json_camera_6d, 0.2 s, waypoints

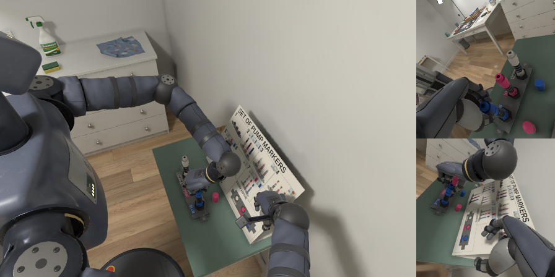R 160 231 772, 3 68 73, -8 -73 68, 45, tips 15 16 124, 23 77 125, 6 77 125, -10 40 66, -22 40 60. L -34 181 928, 3 68 73, 97 14 -17, 18, tips 16 -30 124, 24 -63 125, 7 -63 125, -10 -43 56, -22 -42 51. Camera 929, -3 -68 -73
{"right": {"position": [0.160, 0.231, 0.772], "rotation": [-0.996, 0.078, -0.032, -0.079, -0.729, 0.679], "gripper": 0.045, "thumb": [0.015, 0.016, 0.124], "index": [0.023, 0.077, 0.125], "middle": [0.006, 0.077, 0.125], "ring": [-0.010, 0.040, 0.066], "little": [-0.022, 0.040, 0.060]}, "left": {"position": [-0.034, 0.181, 0.928], "rotation": [0.221, -0.718, 0.660, 0.975, 0.144, -0.170], "gripper": 0.018, "thumb": [0.016, -0.030, 0.124], "index": [0.024, -0.063, 0.125], "middle": [0.007, -0.063, 0.125], "ring": [-0.010, -0.043, 0.056], "little": [-0.022, -0.042, 0.051]}}

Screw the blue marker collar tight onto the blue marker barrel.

{"right": {"position": [0.160, 0.231, 0.772], "rotation": [-0.996, 0.078, -0.032, -0.079, -0.729, 0.680], "gripper": 0.045, "thumb": [0.015, 0.016, 0.124], "index": [0.024, 0.076, 0.125], "middle": [0.006, 0.077, 0.125], "ring": [-0.010, 0.040, 0.065], "little": [-0.021, 0.039, 0.059]}, "left": {"position": [-0.034, 0.182, 0.929], "rotation": [0.458, -0.659, 0.597, 0.888, 0.322, -0.327], "gripper": 0.003, "thumb": [0.018, -0.051, 0.118], "index": [0.022, -0.053, 0.122], "middle": [0.006, -0.053, 0.121], "ring": [-0.011, -0.043, 0.056], "little": [-0.021, -0.041, 0.051]}}
